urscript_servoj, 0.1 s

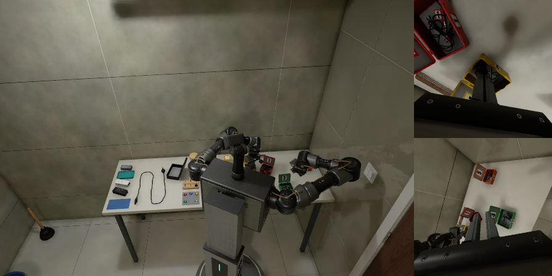R joints 109 44 -106 139 -70 -40 34, 532 -230 1069, 72 15 -67, -32 -79 -52, 13. L joints 94 -1 -133 63 -54 12 -146, 644 113 845, 15 9 -98, -80 59 -7, 2. Torso joints 755. Base. Camera -840 -342 2318, 68 39 -61, 47 -88 -4
servoj([1.9094, 0.7712, -1.8543, 2.4216, -1.2145, -0.6958, 0.5864]) # right
rq_move(225) # right
servoj([1.6376, -0.0255, -2.3178, 1.1001, -0.9375, 0.2023, -2.5479]) # left
rq_move(250) # left
set_torso([0.755])
set_base([0.000, 0.000, 0.0000])

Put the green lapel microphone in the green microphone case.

servoj([1.9100, 0.7697, -1.8546, 2.4218, -1.2153, -0.6958, 0.5882]) # right
servoj([1.6417, -0.0428, -2.3993, 1.1098, -0.8535, 0.2258, -2.7899]) # left
rq_move(247) # left
set_base([0.000, 0.000, 0.0001])
